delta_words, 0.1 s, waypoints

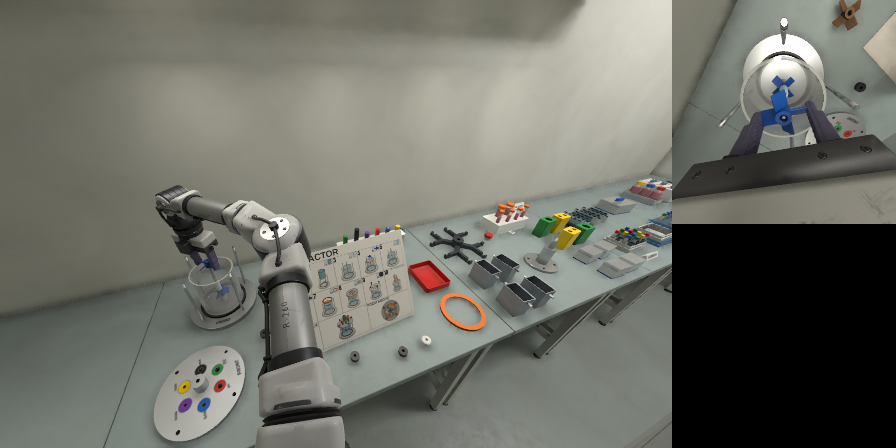R -405 494 514, 2 100 3, 95 -1 -31, 59. Base. Camera 695, 0 56 83, 100 0 0

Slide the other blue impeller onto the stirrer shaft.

R left 2 down 54 away 2 tipnear 1 tipleft 1 close 10 B500500500
